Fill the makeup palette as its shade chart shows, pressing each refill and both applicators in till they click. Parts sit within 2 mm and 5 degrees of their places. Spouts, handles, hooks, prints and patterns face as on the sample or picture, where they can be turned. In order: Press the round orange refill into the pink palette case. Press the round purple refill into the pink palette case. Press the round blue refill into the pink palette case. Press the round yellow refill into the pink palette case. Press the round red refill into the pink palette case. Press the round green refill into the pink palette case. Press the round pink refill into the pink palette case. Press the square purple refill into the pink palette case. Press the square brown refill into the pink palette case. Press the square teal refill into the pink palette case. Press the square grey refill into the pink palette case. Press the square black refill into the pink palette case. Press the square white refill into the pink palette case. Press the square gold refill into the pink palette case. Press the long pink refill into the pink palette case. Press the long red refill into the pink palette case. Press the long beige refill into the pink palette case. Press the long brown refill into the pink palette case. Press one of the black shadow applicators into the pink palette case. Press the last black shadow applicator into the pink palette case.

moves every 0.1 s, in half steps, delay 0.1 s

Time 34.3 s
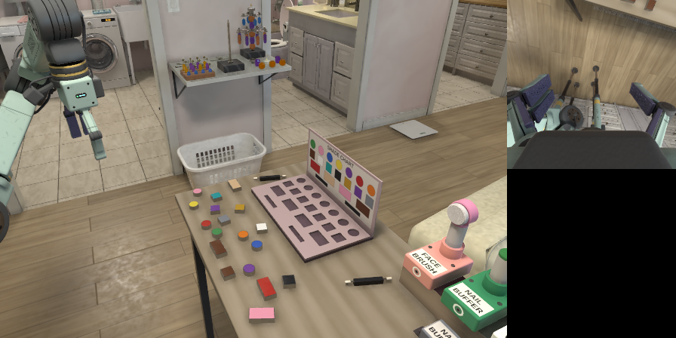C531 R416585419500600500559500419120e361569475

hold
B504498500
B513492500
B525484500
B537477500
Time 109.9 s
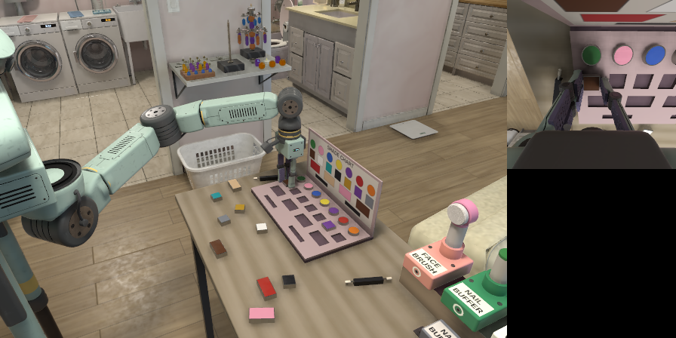C531 R524653488500600500539500408032e434606486

R498498500500500500500
R500496500
R500482500
R498466500
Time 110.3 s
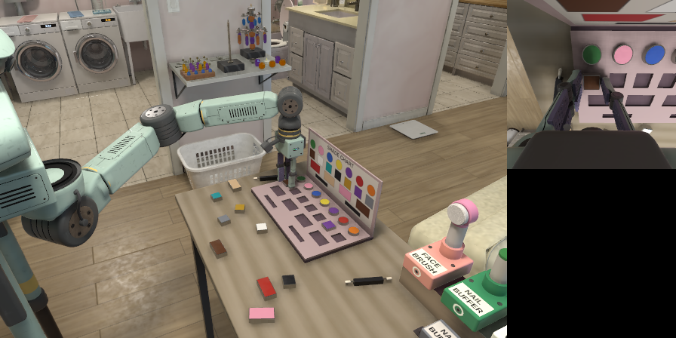C531 R524652488500600500539500408033e434606486

R488458499
R474462493500500500507
R454476490500498500500
R435490487
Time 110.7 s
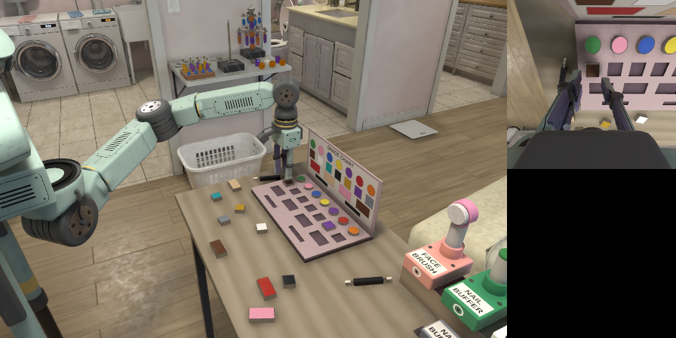C531 R520644487500600500539500408034e432602486

R421498483500498500500
R413500480498498500500
R405500480
R405500480498498502500
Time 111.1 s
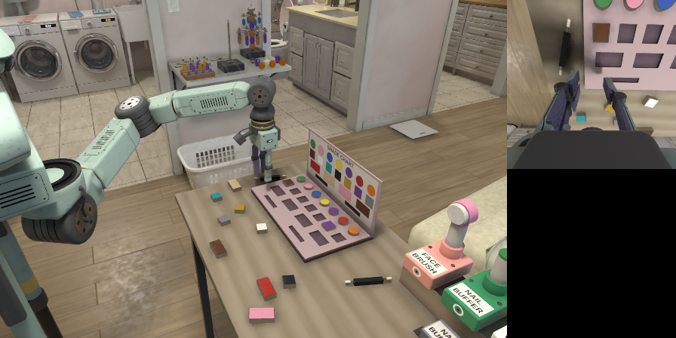C531 R503643483501600500541500409040e417601492

R405504480e408482508
R407506480498498502500e406470500
R411512482e412478496
R421516483498498502500e424500497
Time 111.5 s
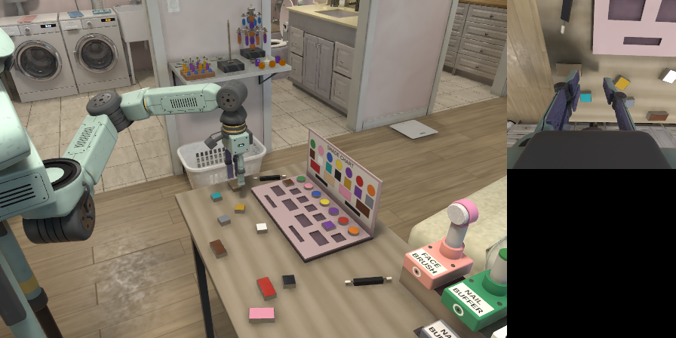C531 R483644479500600500542500409040e397598494

R437520485
R453522488500498500500
R468526493
R482524497
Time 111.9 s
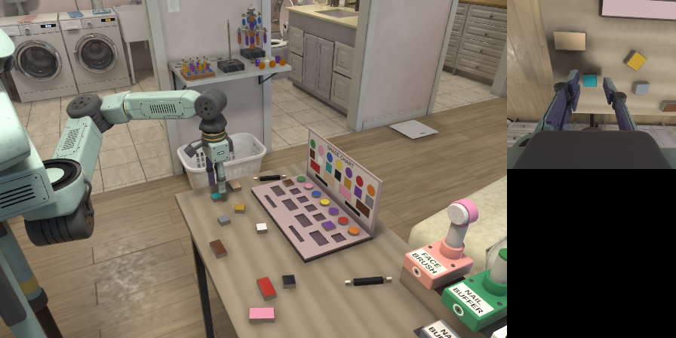C531 R472648476500600501543500410040e384599493

R492514498498498502500
hold
hold
hold
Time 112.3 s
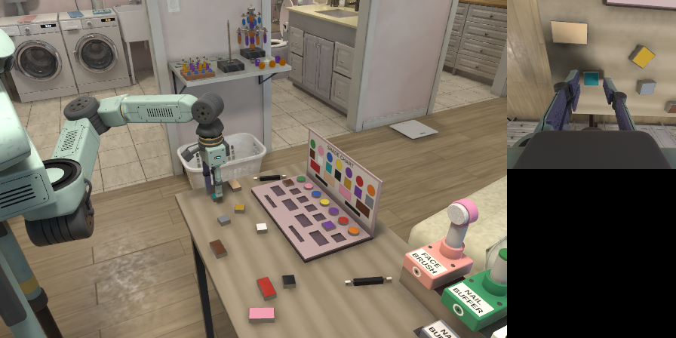C531 R469651476500600500544500410040e381601493

R500510500500502500500
R498520500
R498522500
R500518500500500500474
R500510500
